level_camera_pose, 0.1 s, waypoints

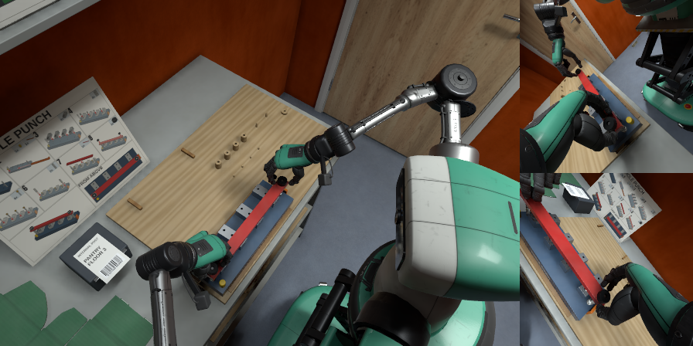R 136 849 550, 0 100 1, -98 0 19, 34, tips 15 23 124, 24 71 126, 6 72 125, -10 39 64, -22 39 58. L -38 850 299, 0 100 0, -74 0 -68, 35, tips 15 -22 125, 24 -72 125, 6 -71 126, -10 -40 64, -21 -39 59. Base. Camera 1813, 7 83 56, 100 -8 0
R534712388500600501402500519034t500500500i500500500m500500500r500500500l500500500 L490712325500600500426500432035t500500500i500500500m500500500r500500500l500500500 B500500500

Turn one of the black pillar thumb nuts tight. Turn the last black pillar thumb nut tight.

R534712388500600500415500448034t500501500i500499500r500500501l501500501 L490712325500600501487501401036i500501500r500500502 B501501501
